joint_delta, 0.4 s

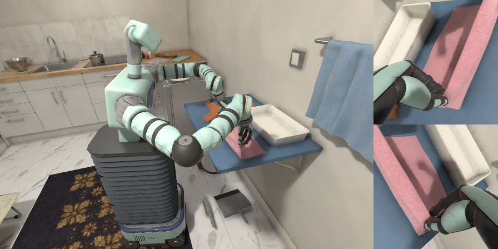R joints 71 66 -50 103 108 -93 47, 530 -222 929, -25 -14 -96, 82 50 -28, 0, tips 12 32 105, 18 45 106, 1 42 106. L joints 95 34 -71 100 103 -106 112, 481 -18 929, -28 5 -96, -95 13 29, 0, tips 13 -31 105, 18 -43 106, 4 -42 104. Torso joints 194. Base. Camera 312 -878 1436, -2 85 -52, 100 -2 -7

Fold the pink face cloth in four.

R597336413218559377443500t504531484i498481490m503490494 L476428522221588497280500t503470485i497521489m500508496 B500500500
